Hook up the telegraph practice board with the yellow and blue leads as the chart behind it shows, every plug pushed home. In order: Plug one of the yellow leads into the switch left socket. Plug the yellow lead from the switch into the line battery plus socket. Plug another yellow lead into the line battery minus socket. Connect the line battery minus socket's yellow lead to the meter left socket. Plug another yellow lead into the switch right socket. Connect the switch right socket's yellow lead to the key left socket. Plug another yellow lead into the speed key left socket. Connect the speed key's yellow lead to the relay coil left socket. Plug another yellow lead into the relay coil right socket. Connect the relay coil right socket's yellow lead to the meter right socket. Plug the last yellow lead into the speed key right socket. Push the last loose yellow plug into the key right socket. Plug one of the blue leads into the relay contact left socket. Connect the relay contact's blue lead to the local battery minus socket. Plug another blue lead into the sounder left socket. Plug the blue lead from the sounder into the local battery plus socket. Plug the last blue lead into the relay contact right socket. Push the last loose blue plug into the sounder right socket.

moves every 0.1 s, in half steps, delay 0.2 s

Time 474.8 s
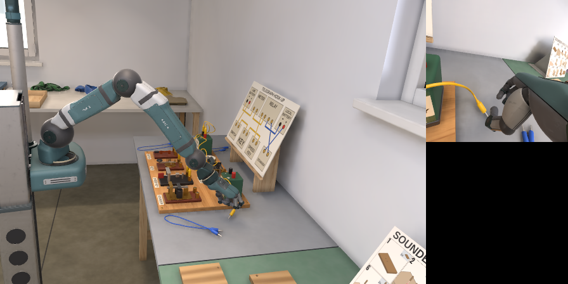C519 R531678570518595526587498450011t517528606i517565608m507543574e433567576

R508530510
R500520504
R498512501
R500508500
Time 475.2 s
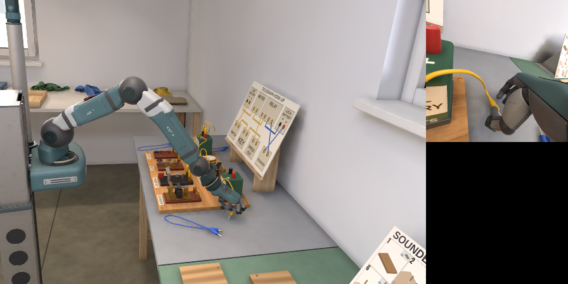C519 R534685574517595526588498453011t517528606i517565608m507543574e437573577

hold
R500500500
hold
R500500500
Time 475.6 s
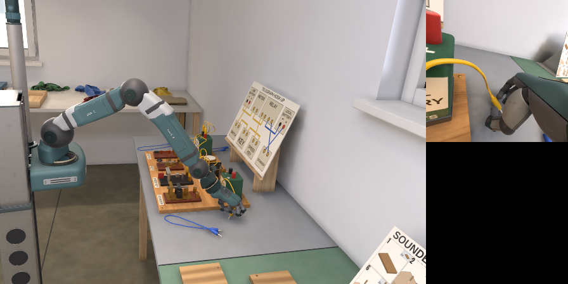C519 R534687574517595527588498453011t517528606i517565608m507543574e438575577

Rt500505500i500495500
hold
R500502500
Ri500498500
Rt500501500
Rt500499500i500497499
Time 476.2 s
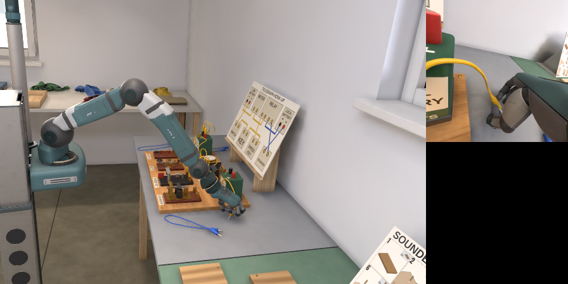C519 R534688574517595527588498453005t517532606i518561608m507543574e438575577

Rt501505497i502493496m500500497
Rt500501499i500498499m499500500
Rt500504499i500497499m500500499
Rt501505498i501496498m500500497
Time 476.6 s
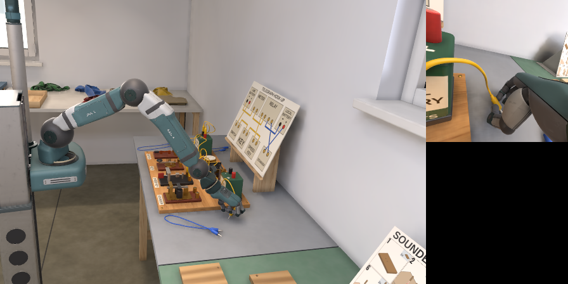C519 R534688574517595527588498453002t518534606i519558607m507543573e438575577

R500500500498498501500t501504499i501497499
R505498497489486504500m500500497
R511498494478474510500t500502500i500498500m500500497
R511500496474468512500t500501500m500500497
